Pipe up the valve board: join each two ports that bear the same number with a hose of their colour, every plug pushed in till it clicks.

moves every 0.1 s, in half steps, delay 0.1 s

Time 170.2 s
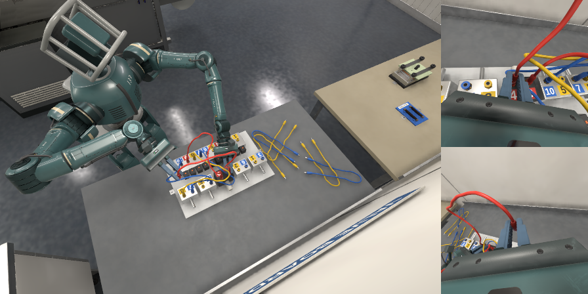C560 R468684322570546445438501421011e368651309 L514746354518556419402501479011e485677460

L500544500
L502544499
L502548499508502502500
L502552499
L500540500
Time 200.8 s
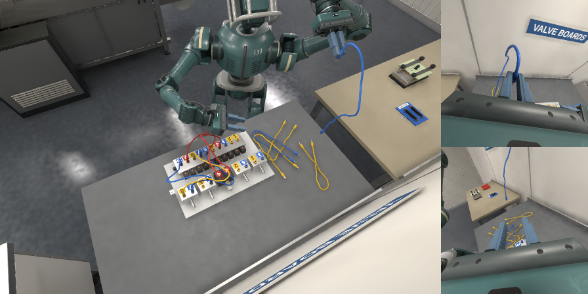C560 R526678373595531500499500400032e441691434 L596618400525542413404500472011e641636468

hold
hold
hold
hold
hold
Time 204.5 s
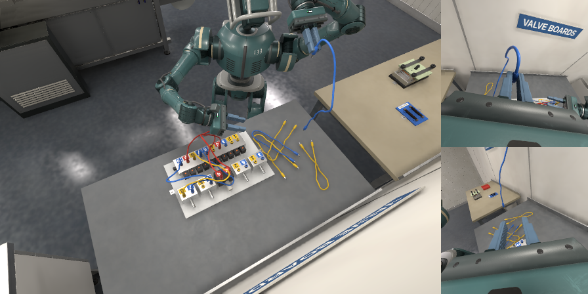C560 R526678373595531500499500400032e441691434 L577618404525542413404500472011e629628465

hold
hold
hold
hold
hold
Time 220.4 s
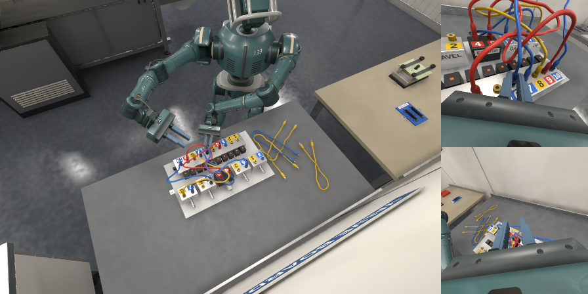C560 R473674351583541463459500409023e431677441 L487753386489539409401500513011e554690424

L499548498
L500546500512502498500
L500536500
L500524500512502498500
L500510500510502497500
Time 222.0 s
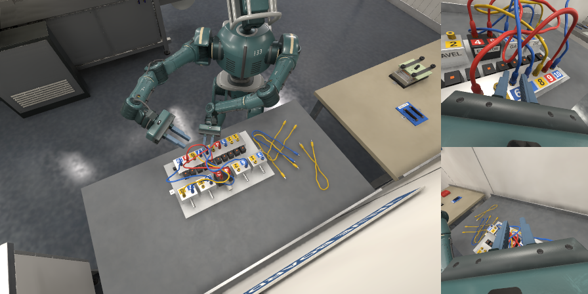C560 R473675350583541463459500409023e431677441 L487753387488542410401501513023e555690424

L499454541509500500500
L496436539514500497500
L491418534519502497500e512442498
L487400534523510497500e526428498
L482390534525518496500
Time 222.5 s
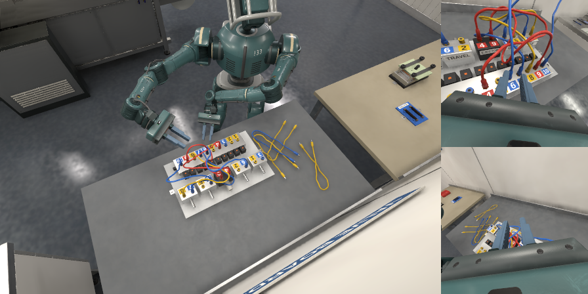C560 R473675350583541463459500409023e431677441 L486739396488550414401500514023e558681423

L479382536522524495500
L478378535520528494500
L479378534521530493500
L484378534520532491500
L504384529521538489500
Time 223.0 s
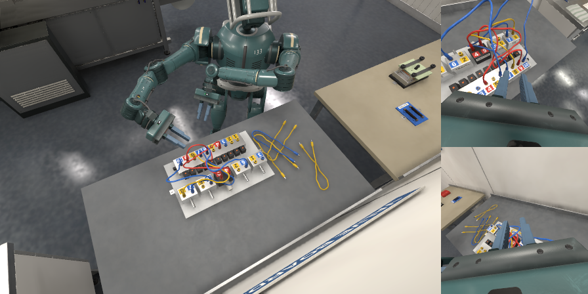C560 R473675350583541463459500409023e431677441 L481709406474567431406500535023e567664424

L536396524525542487500
L577432509524542485500
L611470495521542484500
L628498486518540483500
L632510484516536483500
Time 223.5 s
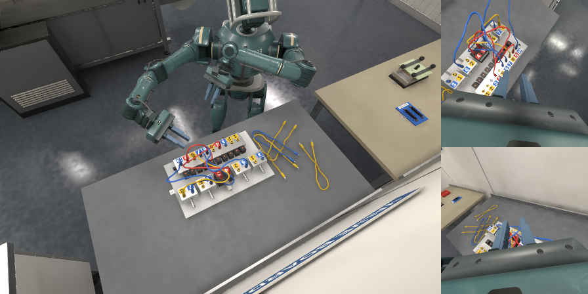C560 R473675350583541463459500409023e431677441 L494686410463582457424500566023e586659422

L631516482513534482500
L634516483513534482500
L636516482512534480500
L636516482511534478500
L636518482510536476500
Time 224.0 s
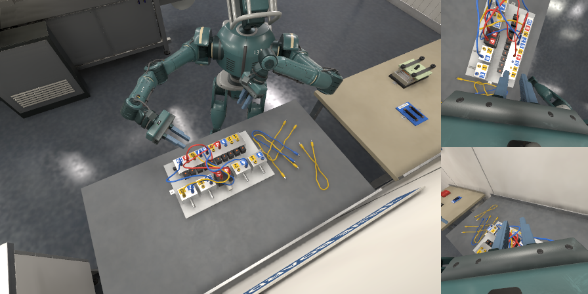C560 R473675350583541463459500409023e431677441 L528688406466592480449500586023e615668423

L636524479510536476500
L635534480510538472500e564512534
L633546481508538468500e562488544
L628556481506540465500e556482545
L624568482503542462500e546492539
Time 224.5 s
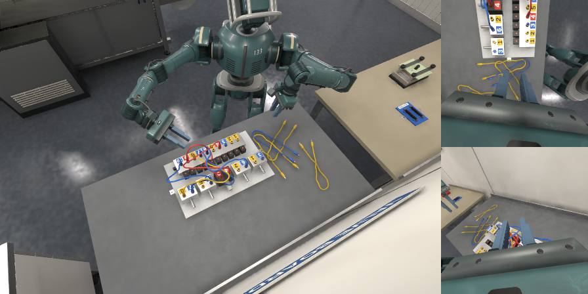C560 R473675350583541463459500409023e431677441 L566696401485599497484500599023e637671435

L615580482501544459500e536496533
L606590482498544458500e530506527
L597596482494542460500e527520522
L588602483493540461500
L573610484490536464500
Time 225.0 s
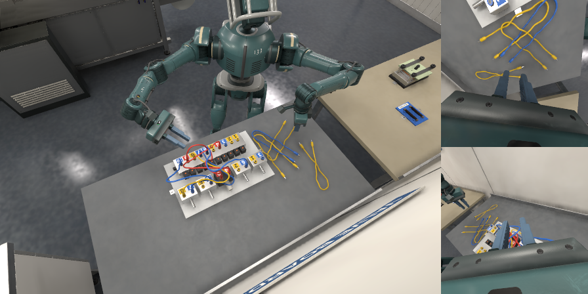C560 R473675350583541463459500409023e431677441 L594719397520598495522500597023e645675442

L553612485488532470500
L534614491490526476500
L520612494492520481500
L507594496493514488500
L501570497494510492500
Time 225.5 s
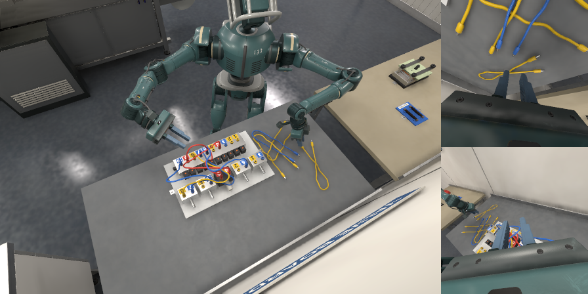C560 R473675350583541463459500409023e431677441 L605745394538591482544499590023e647683442

L499540498
L500518500499502498500
hold
L500502500
Le500492500
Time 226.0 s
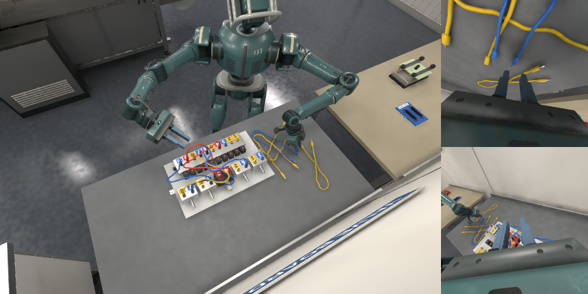C560 R473675350583541463459500409023e431677441 L605756394541589478548500587023e646688441

hold
hold
L499518498501500502500
L501538497503498505500
L502550499503498505500
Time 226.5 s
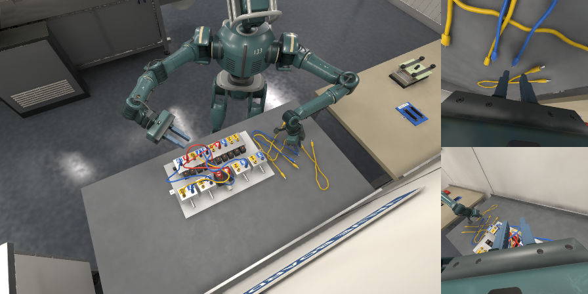C560 R473675350583541463459500409023e431677442 L605758394540589478548500587023e646688441

L502550499502498504500
L500538500
L500524500501500502500
hold
hold
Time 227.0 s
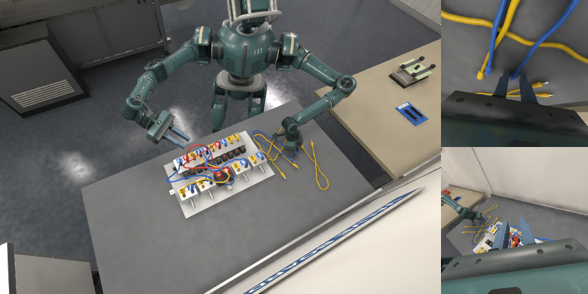C560 R473675350583541463459500409023e431677442 L605768393538590480547500588023e645691440

hold
R500500500500500500509 L500500500500500500477
hold
hold
hold
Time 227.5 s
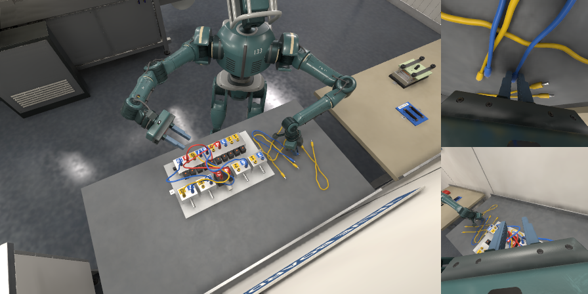C560 R473675350583541463459500409032e431677442 L605768393537591480547500588012e645691440

hold
hold
L500494500
L500480500
L498458501502496504500
L494442506504488507500
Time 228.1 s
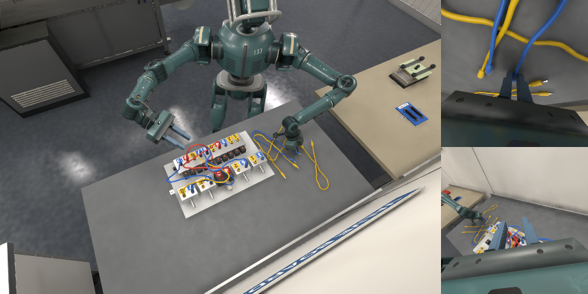C560 R473675350583541463459500409032e431677442 L605765393537591480547500588011e645691440

L487432509506476515500
L479430511509466520500
L474430511510458527500
L471432513507454530500
L471432513506452533500
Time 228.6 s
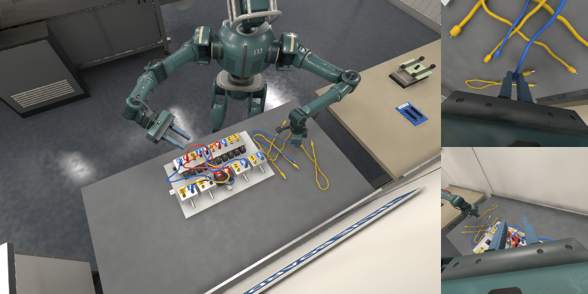C560 R473675350583541463459500409032e431677442 L600748396524597494522500598011e647686442

L469432514504454532500e515480519
L469432510499454532500e517478523
L468432508496454531500
L470430507495452532500
L472428506492452532500
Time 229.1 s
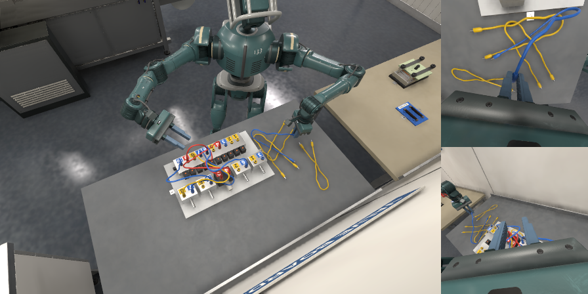C560 R473675350583541463459500409032e431677441 L592730399496600499479501598011e651681447

L473426505489454531500
L474422502486454530500
L479418502486454528500
L482414500482452526500
R512500505499498498500 L486408499479452525500
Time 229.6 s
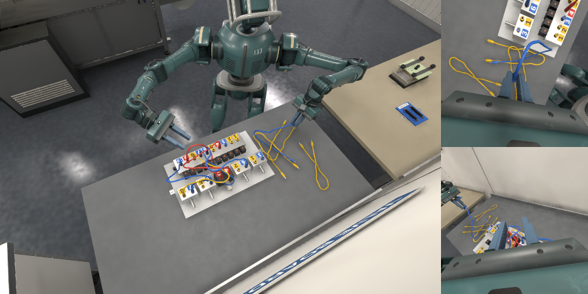C560 R473675350583541463459500409032e431677441 L585707400473594478437500577011e656678456

R533502514499494498500 L488402499478452523500
R559504525499486498500 L496396500476452519500e502470517
R586506538498480496500 L502390499475452518500
R603506545497476495500 L508384498476454515500
R607506547499476494500 L512382498477456512500
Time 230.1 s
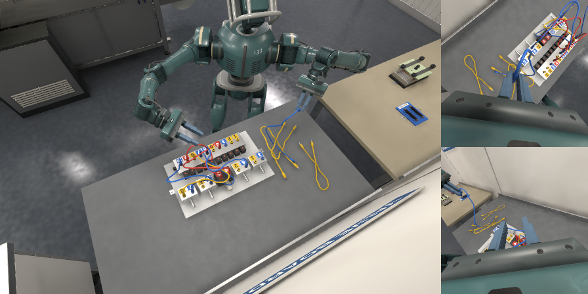C560 R487676356588539472470500405032e430679442 L584682400473582450412500547011e657673460

R607506547499476494500 L517382498477458508500
R605506548498476492500 L520384499479458507500
R602506547499476494500 L521384500478460505500e474442494
R600506547499476494500 L521386500477462503500
R584506539500480496500 L521390500478462501500
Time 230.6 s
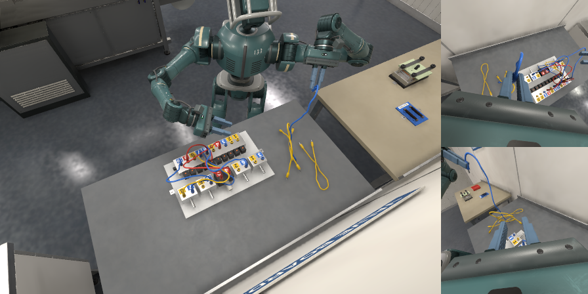C560 R517678370594533493493500400032e435685438 L590649399494567426400500508011e650657457

R560504527500486496500 L521392500478462501500e463434504
R533502514501492497500 L519394501478464498500e463430515
L520398503478466496500e461436516
L518416504482472496500
L513442502487480498500
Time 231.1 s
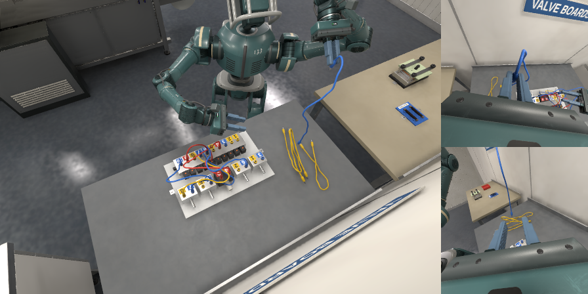C560 R526678374595531500500500400032e439686436 L595622400519553417403500478011e641641459

L507468501495488498500
hold
hold
hold
hold
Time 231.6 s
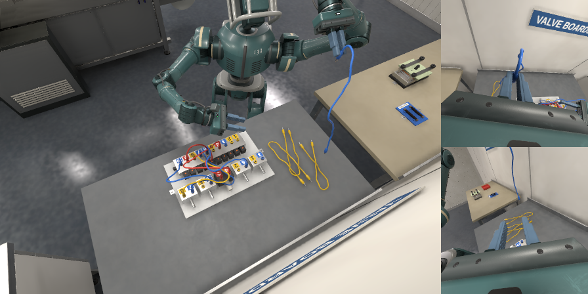C560 R525678374595531500500500400032e439686436 L596618400524550417404500472011e638639459

hold
hold
hold
hold
hold
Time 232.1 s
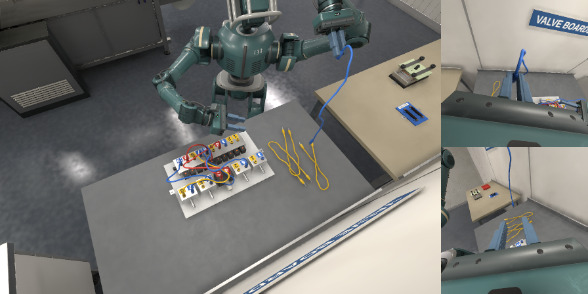C560 R525678374595531500500500400032e439686436 L596618400524550417404500472011e638639459

hold
hold
hold
hold
hold
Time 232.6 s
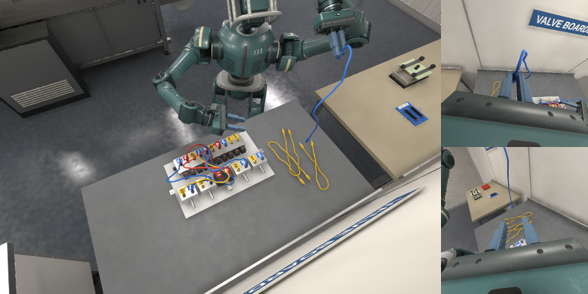C560 R525678374595531500500500400032e439686436 L596618400524551417404500472011e638639459

hold
hold
hold
hold
hold
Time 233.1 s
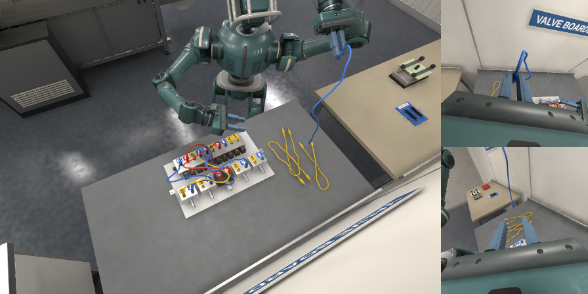C560 R525678374595531500500500400032e439686436 L596618400524551417404500472011e638639459

hold
hold
hold
hold
hold
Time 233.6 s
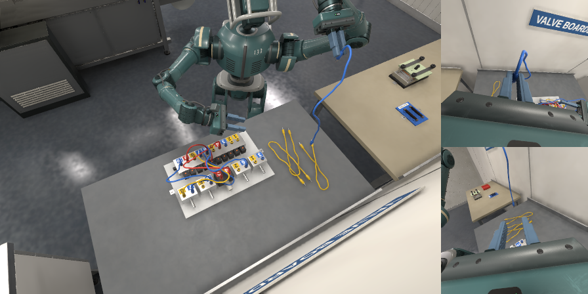C560 R525678374595531500500500400032e439686436 L596618400524550417404500472011e638639459

hold
hold
hold
hold
hold
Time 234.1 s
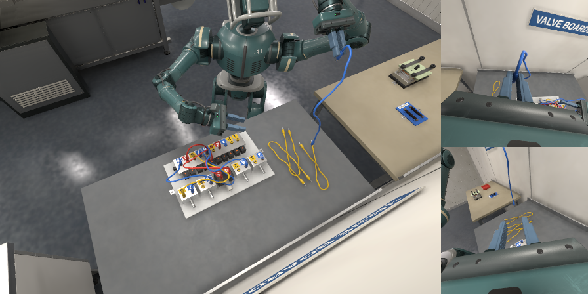C560 R525678374595531500500500400032e439686436 L596618400524550417404500472011e638639459

hold
hold
hold
hold
hold
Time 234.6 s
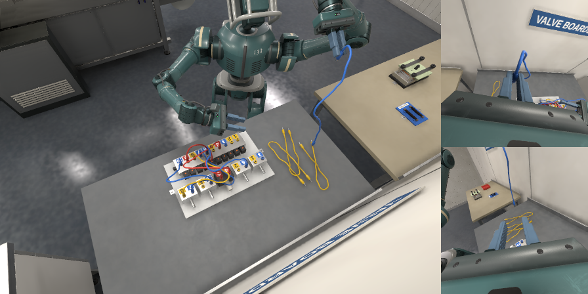C560 R525678374595531500500500400032e439686436 L596618400524550417404500472011e638639459

hold
hold
hold
R525510505501504502500
R552522508500510504500e502500499
R584536514501516506500e507494496
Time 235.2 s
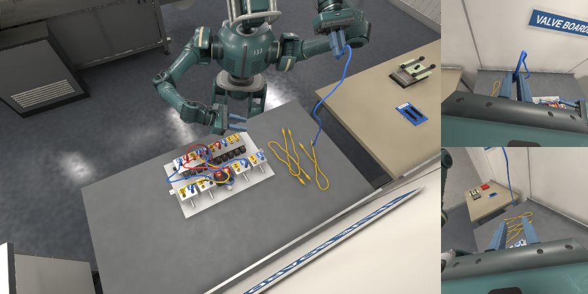C560 R531680374595532497497500400032e439687435 L596618400524550417404500472011e638639459

R606544516500520509500
R617552519500520509500
R620550520500520509500
R617550519503522510500
R617550519503522510500
